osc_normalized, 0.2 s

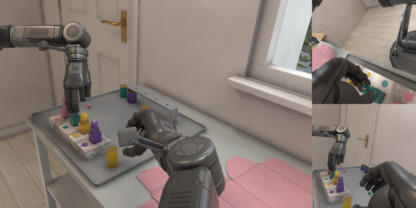R 431 -185 158, -9 71 -70, 66 57 50, 36, tips 15 21 124, 21 72 125, 4 72 125, -12 73 122, -28 75 109. L 457 134 97, -1 0 -100, 54 84 0, 11, tips 21 -35 124, 23 -63 126, 5 -58 124, -10 -43 56, -22 -42 51. Base. Camera 149 -551 472, 62 65 -44, 74 -68 5

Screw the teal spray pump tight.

[0.000, 0.000, 0.000, 0.000, 0.000, 0.000, 0.24, 0.000, 0.000, 0.000, 0.000, 0.000, 0.000, 0.000, 0.000, 0.000, 0.000, 0.000, 0.000, 0.000, 0.000, 0.000, 0.000, 0.000, 0.000, 0.000, 0.000, 0.000, 0.74, 0.002, 0.008, 0.007, 0.000, -0.006, 0.001, 0.007, -0.013, 0.000, 0.000, 0.000, 0.000, 0.000, 0.000, 0.000, 0.000, 0.000, 0.000]
